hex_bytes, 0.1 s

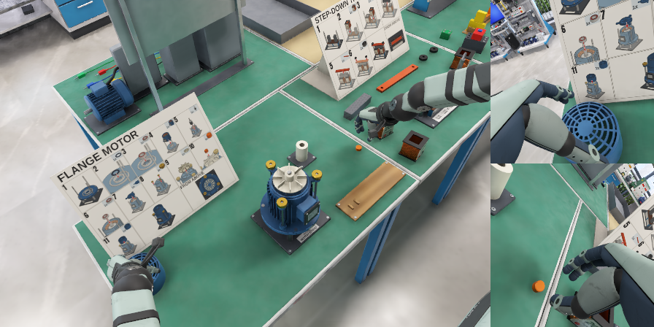R 282 827 772, 0 100 0, -43 0 90, 30, tips 12 18 104, 20 60 105, 5 61 106, -8 34 55. L -336 803 371, 13 91 40, 95 0 -31, 81, tips 12 10 103, 20 -87 105, 5 -90 105, -8 -34 55. Base. Camera 902, -7 77 64, 100 10 0

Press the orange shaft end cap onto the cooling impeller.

80481084C800800800A11800800800800800800800800800800800800800800800800800800000800800800800800800800800800800800800800800800
